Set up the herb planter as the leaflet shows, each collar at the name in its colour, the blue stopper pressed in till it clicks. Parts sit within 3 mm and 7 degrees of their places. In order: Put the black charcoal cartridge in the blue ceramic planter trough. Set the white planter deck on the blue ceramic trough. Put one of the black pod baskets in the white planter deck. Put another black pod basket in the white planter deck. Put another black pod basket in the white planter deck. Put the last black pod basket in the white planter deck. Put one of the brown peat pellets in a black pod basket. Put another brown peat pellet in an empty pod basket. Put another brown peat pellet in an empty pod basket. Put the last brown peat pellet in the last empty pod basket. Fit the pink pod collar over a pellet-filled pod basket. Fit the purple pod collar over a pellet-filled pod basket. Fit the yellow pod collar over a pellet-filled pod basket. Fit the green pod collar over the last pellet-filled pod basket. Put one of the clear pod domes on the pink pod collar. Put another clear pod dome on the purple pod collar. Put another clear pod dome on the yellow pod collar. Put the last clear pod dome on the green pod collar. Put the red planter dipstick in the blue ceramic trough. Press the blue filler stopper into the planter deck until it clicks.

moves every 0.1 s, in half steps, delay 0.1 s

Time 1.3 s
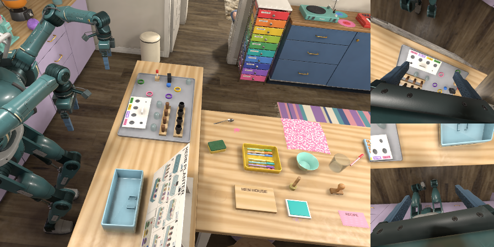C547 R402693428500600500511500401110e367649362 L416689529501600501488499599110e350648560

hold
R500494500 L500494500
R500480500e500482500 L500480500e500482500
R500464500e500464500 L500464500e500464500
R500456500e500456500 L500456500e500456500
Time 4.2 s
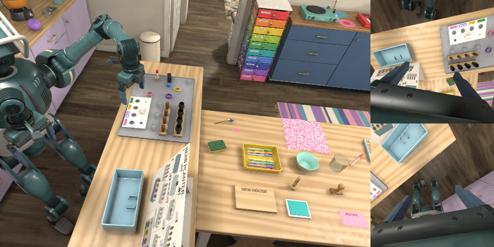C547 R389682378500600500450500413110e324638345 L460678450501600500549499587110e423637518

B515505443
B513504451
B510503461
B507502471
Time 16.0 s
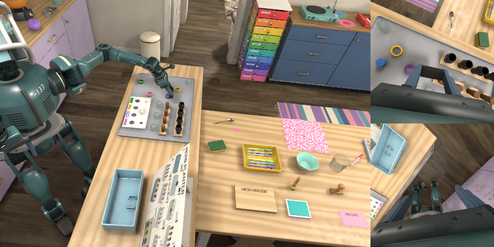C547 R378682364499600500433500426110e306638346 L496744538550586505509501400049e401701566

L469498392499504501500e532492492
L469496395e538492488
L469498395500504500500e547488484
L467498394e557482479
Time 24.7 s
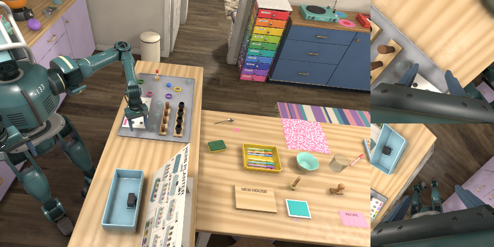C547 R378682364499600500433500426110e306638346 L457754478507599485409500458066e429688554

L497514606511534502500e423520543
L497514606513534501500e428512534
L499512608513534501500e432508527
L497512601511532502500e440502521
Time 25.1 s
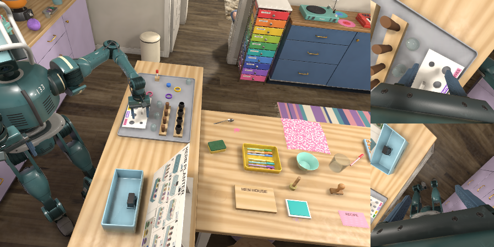C547 R378682364499600500433500426110e306638346 L456757502502600492402500483066e412693564

L498510588510528501500e452500513
L499508569508522500500e465498509
L501506550506516500500e476498505
L501504528506508500500e485500505
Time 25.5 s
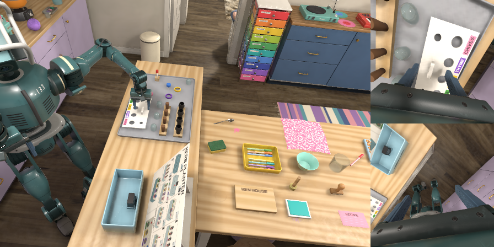C547 R378682364499600500433500426110e306638346 L456759521500600499400500503066e399693568

L500502511503504500500
hold
hold
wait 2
L500512497500500500463
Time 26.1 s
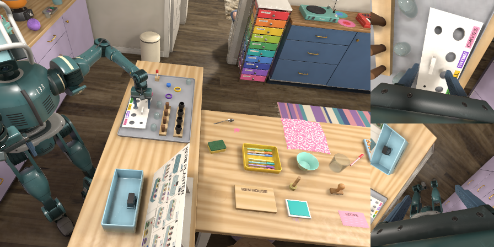C547 R378682364499600500433500426110e306638346 L456759522500600500400500505066e398693568

L500524497
L501528499
L500526500
L499524499
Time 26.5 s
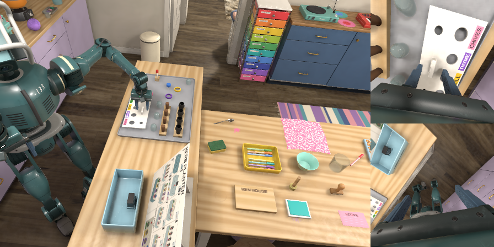C547 R378682364499600500433500426110e306638346 L456764522500600500400500505044e399693568

L501518499
L500510500
hold
L500500500
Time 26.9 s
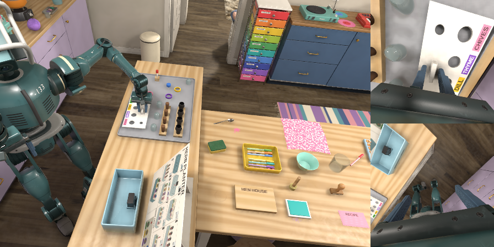C547 R378682364499600500433500426110e306638346 L456768522500600500400500505029e400693568

hold
hold
L500500500500500500471
hold
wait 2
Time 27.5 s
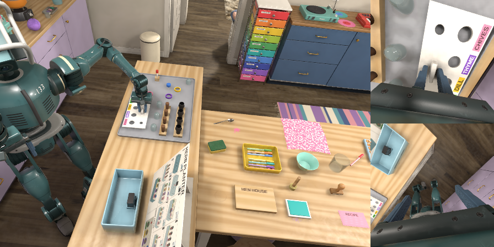C547 R378682364499600500433500426110e306638346 L456768522500600500400500505015e400693568

hold
hold
L500490500
L500470500e490506502
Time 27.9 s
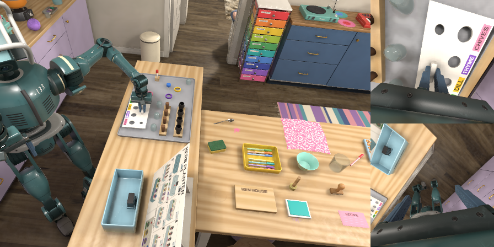C547 R378682364499600500433500426110e306638346 L456767522500600500400500505012e400693568

L499460486
L497460465
L499468439
L498474417
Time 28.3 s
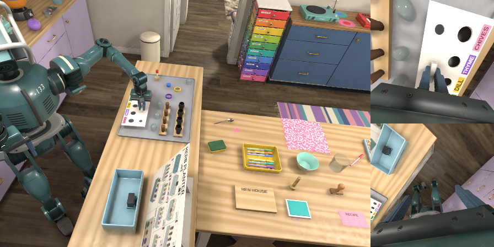C547 R378682364499600500433500426110e306638346 L456760518500600500400500505012e401693568

L497476402e578494471
L497476397e586492462
L496476395e590488452
L496476395
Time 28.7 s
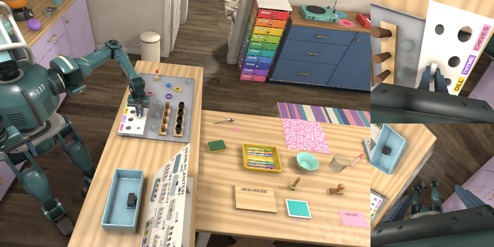C547 R378682364499600500433500426110e306638346 L456754495500600500400500504012e422690559

L496476395
L497476397
L497476397499498501500
L496476395
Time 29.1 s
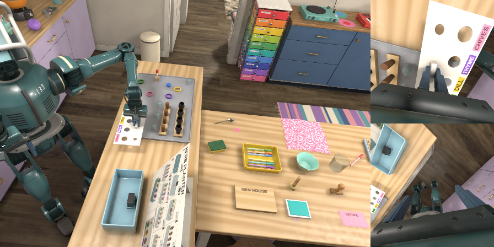C547 R378682364499600500433500426110e306638346 L455749472500600500400500504012e442684542

L496478395
L497478397
L497484397e544470399
L497490394
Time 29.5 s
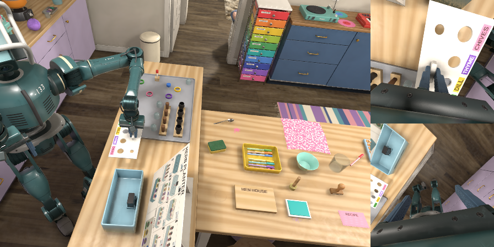C547 R378682364499600500433500426110e306638346 L454745452500600500400500503012e452680526

L495492393
L495496393
L497498394
L497500394
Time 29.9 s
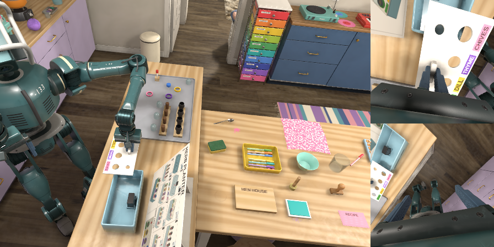C547 R378682364499600500433500426110e306638346 L454743428500600500400500503012e458676502

L497500394
L497500394
L497500394e479498396
L497502394e472504398
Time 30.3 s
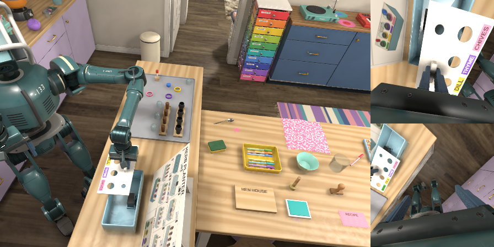C547 R378682364499600500433500426110e306638346 L453744402500600500400500503012e456676472

L499504404e468510408
L499508418
L500508435500498500500
L501506452
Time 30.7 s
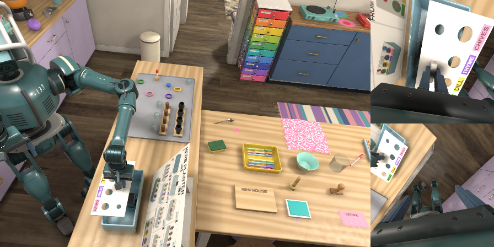C547 R378682364499600500433500426110e306638346 L452745383500600500400500503012e450678457

L503504473
L502500491
hold
L501498501
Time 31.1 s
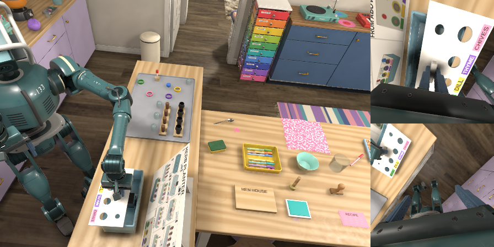C547 R378682364499600500433500426110e306638346 L452746376500600500400500503012e446680450

L501500501499500501500
hold
hold
L500498500
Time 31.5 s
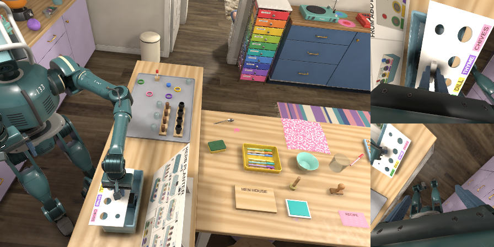C547 R378682364499600500433500426110e306638346 L452746376500600500400500503012e446680450

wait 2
L514500505
L530502509499502504500
L537506513499502507500
L536508511
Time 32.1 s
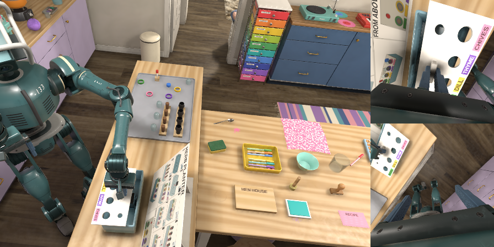C547 R378682364499600500433500426110e306638346 L457747378498600499400498503012e447682452

L526506507500500503500
L514502505
L506506503
L503512500
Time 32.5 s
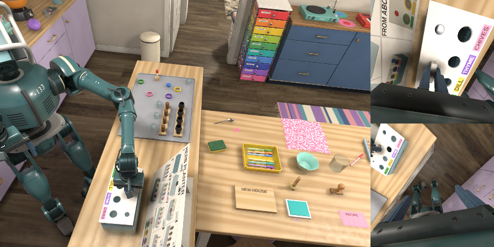C547 R378682364499600500433500426110e306638346 L461748379496600499400496504012e447683452

L500512500
L500508500
L503504500
L506500500
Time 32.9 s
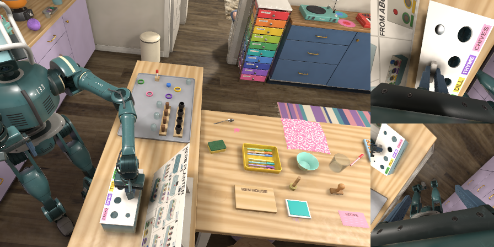C547 R378682364499600500433500426110e306638346 L462750379496600500400496504012e447684452

L503500500500500497500
L501500501498502493500
L500500500498502493500
L500502500500500494500
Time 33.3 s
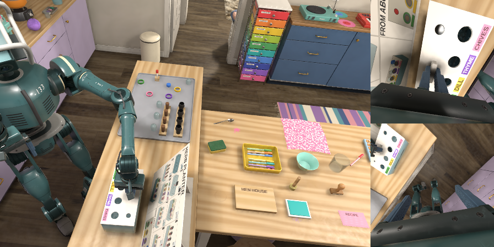C547 R378682364499600500433500426110e306638346 L462751379498600499400498503012e447684452

hold
L500502500
L500502500
hold
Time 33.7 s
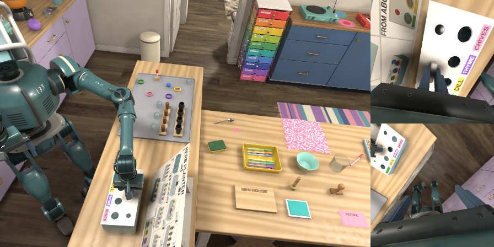C547 R378682364499600500433500426110e306638346 L462751379501600499400501503012e447683452

hold
L500502500499500499518
hold
hold
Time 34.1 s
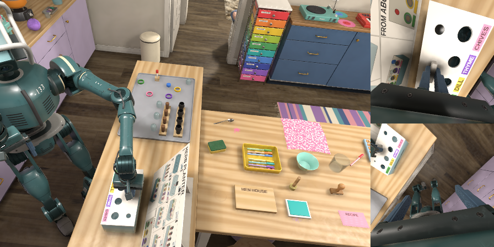C547 R378682364499600500433500426110e306638346 L462751379501600500400501503013e447683452

hold
L500496500
L500478500
L500460503501500501500
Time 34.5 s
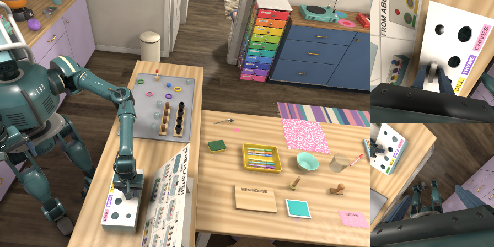C547 R378682364499600500433500426110e306638346 L462751379501600499400501503030e448683452

L503458514500494500500
L510466531499488499500
L518482554497478500500
L524494571497470500500
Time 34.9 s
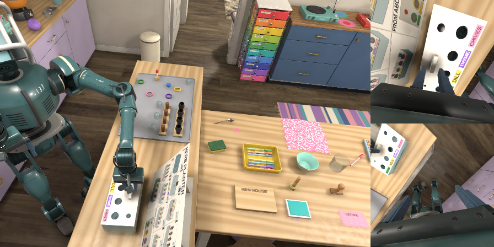C547 R378682364500600500433500426110e306638346 L463743383502600499400502499030e450679457

L529500581497468500500
L532502584496466502500
L536508585494464500500
L538508583496464499500
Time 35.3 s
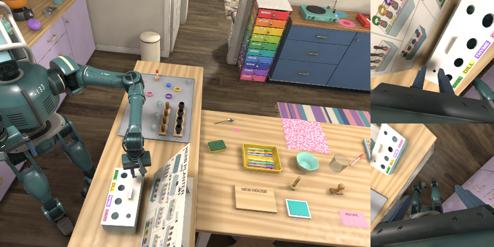C547 R378682364500600500433500426110e306638346 L469743400502600496403501475030e457677475

L538508583497466497500
L539508582497466497500e502496581
L540508583496464499500e498496579
L542506585497464500500
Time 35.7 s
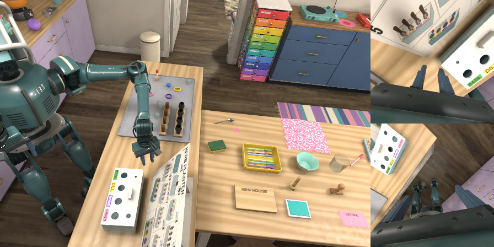C547 R378682364499600500433500426110e306638346 L477745418506600493414501450030e459677494

L542508582499466499500
L543508580497466497500
L545508582497464497500
L545508582498464496500
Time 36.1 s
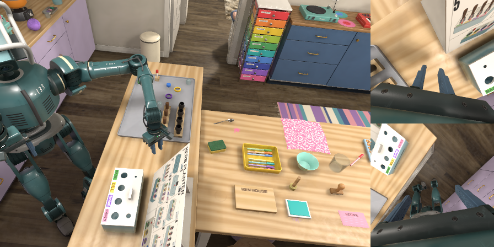C547 R378682364500600500433500426110e306638346 L486746436509599492430500428030e457678510

L543508583498466496500
L543508583498466496500
L546508583498464496500
L545508582498464496500
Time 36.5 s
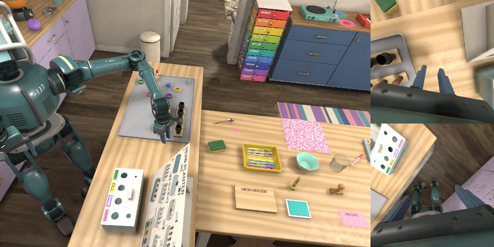C547 R378682364500600500433500426110e306638346 L496748455514599493452500412030e453681523

L543508580498466496500
L542506579498468496500
L536506571501470496500
L530506562501474496500
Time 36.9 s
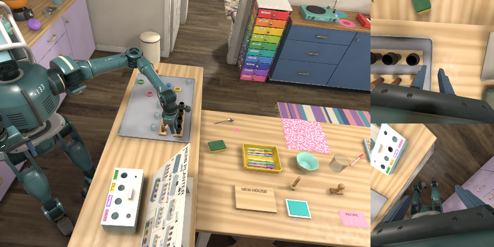C547 R378682364499600500433500426110e306638346 L505750473518598495477500403030e448683532

L522504544500482497500
L514502529499488499500
L508500515500494500500
Le499494499
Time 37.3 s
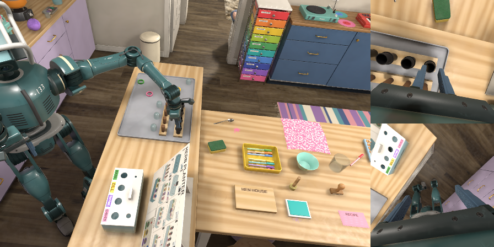C547 R378682364499600500433500426110e306638346 L510751483520598498491500400030e446684536

hold
hold
hold
hold
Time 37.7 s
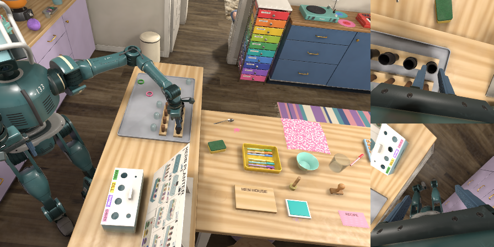C547 R378682364499600500433500426110e306638346 L511751484520598499492500400030e446683536

L501516499501500499513
L501532499500498497500
L500536500
L500530500
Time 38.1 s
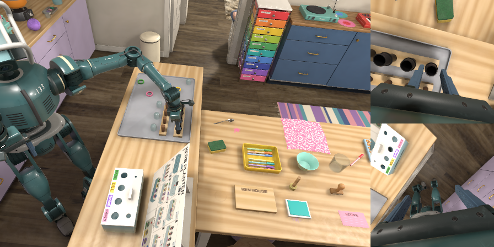C547 R378682364499600500433500426110e306638346 L511756484521598499493500400043e447684535

L500516500
hold
L500500500
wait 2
L500500500500500500484
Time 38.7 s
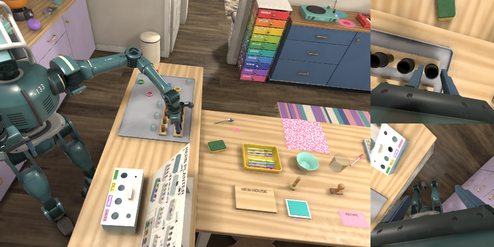C547 R378682364499600500433500426110e306638346 L511758484521598499493500400043e447684535

hold
hold
hold
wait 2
L500488500
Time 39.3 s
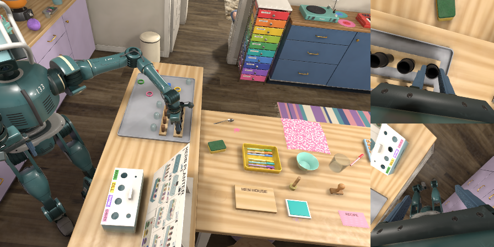C547 R378682364499600500433500426110e306638346 L511758484521598499493500400030e447684535

L500470500
L495460490500502500500
L488460475500506500500
L478466453501508501500
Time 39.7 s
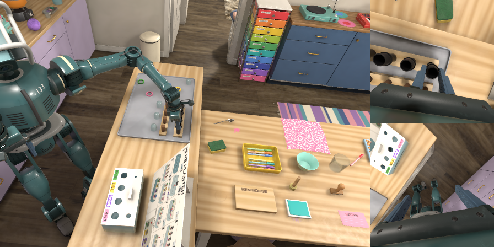C547 R378682364499600500433500426110e306638346 L510753483521598498492500400030e446684535

L464474429501512501500
L457478414500514500500e518482465
L452478410499516501500
L451476409499516501500
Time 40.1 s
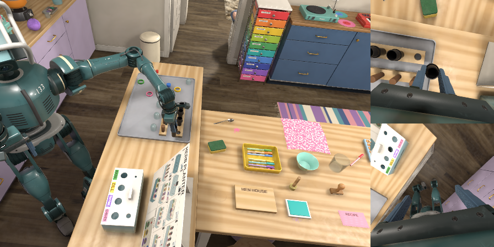C547 R378682364499600500433500426110e306638346 L502746466521598497483501402030e450680529

L451478409500516500500
L451478409500516500500
L451476409500516503500
L451476409500516503500
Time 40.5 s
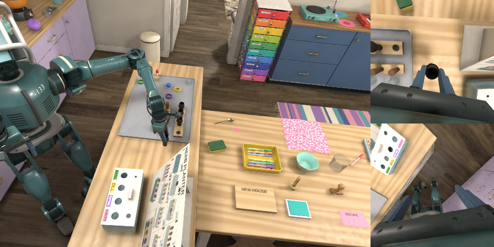C547 R378682364499600500433500426110e306638346 L492740446520598494471500404030e455677517

L451476409500516500500e516478433
L449478407500516500500e512478427
L451478409499516501500e508480426
L451478409499516501500
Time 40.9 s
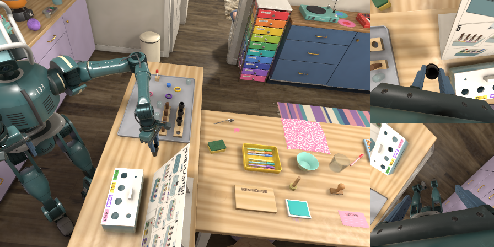C547 R378682364499600500433500426110e306638346 L482736428519598492460501408030e457674505

L454476409500516500500
L452478407500516500500
L452480407500516500500
L454482406499516499500
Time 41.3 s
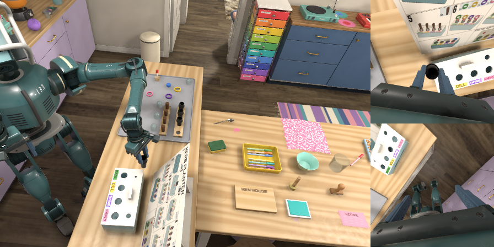C547 R378682364499600500433500426110e306638346 L471731408517598490450501414030e457671487

L455486404497516500500
L456492403499516501500
L459498403500516500500
L459506403500516500500
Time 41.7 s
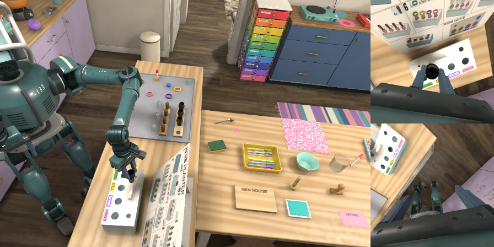C547 R378682364499600500433500426110e306638346 L462728386516598488439500420030e453670468

L462516405497516500500
L467524412497514500500
L476530426499512499500
L482530443499508499500
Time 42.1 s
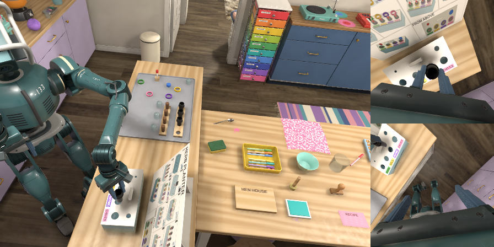C547 R378682364499600500433500426110e306638346 L453731366514598487431500428030e444674448

L488524459499506499500
L493514478
hold
L501502499
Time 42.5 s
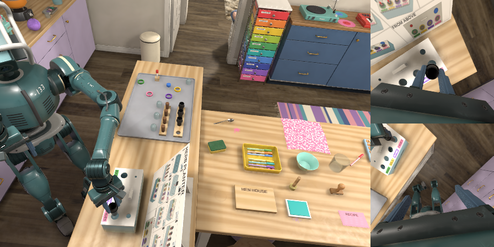C547 R378682364499600500433500426110e306638346 L450736356514598485427500432030e437678439

hold
hold
hold
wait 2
L501504499
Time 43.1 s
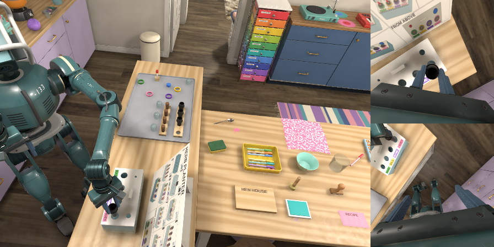C547 R378682364499600500433500426110e306638346 L450736356514598485427500431030e437678439

L501510499
L501512499
L501512499
L500514500
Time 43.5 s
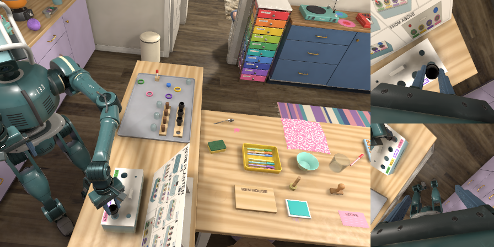C547 R378682364499600500433500426110e306638346 L450738356514598485427500431030e436680438

L500516500
L500524500
L500534500
L500538500
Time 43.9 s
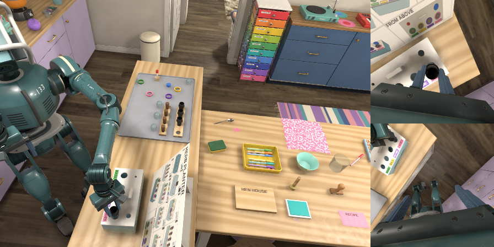C547 R378682364499600500433500426110e306638346 L450743356514598485427500432030e436681438

L500534500
L499528499
L500518500
L500508500
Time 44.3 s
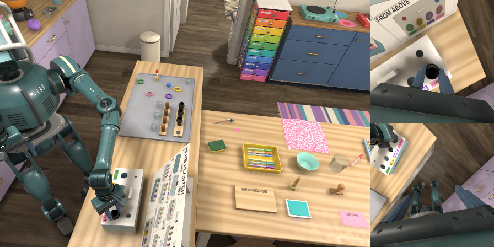C547 R378682364499600500433500426110e306638346 L450750356514598485427500432030e436686438

hold
hold
L500502500500500500512
hold
hold
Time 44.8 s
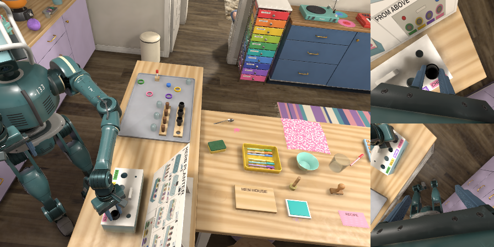C547 R378682364499600500433500426110e306638346 L450750356514598485427500432040e436686438

hold
L500488500
L500466500
L505456510
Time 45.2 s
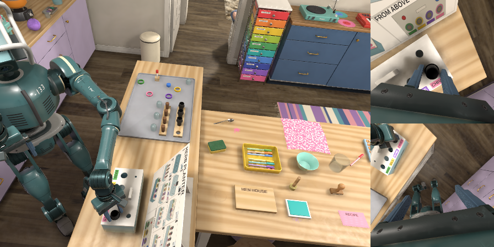C547 R378682364499600500433500426110e306638346 L450750356514598485427500432042e436685438

L511460526501496501500
L522472550503490503500e536472544
L531482572503486503500e548470566
L539492590503482503500
